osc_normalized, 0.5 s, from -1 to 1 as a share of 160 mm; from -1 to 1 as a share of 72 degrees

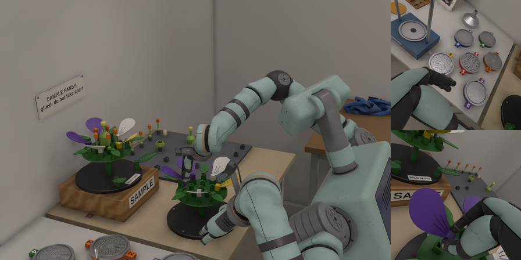R 594 31 918, 21 16 -97, 61 -79 0, 3, tips 13 27 105, 14 48 106, 6 37 58. L 329 353 1038, 36 -80 -48, -52 -60 62, 81, tips 13 10 103, 18 -89 104, 3 -89 105. Base. Camera -77 1222 1680, 43 -81 -41, -89 -46 -3

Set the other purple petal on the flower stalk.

[0.016, -0.011, -0.028, 0.022, -0.001, -0.026, 1.00, 0.000, 0.000, 0.000, 0.000, 0.000, 0.000, 0.000, 0.000, 0.000, 0.000, 0.002, -0.001, 0.000, 0.000, 0.000, -1.00, 0.000, 0.000, 0.000, 0.000, 0.000, 0.000, 0.000, 0.000, 0.000, 0.000, 0.000, 0.000]
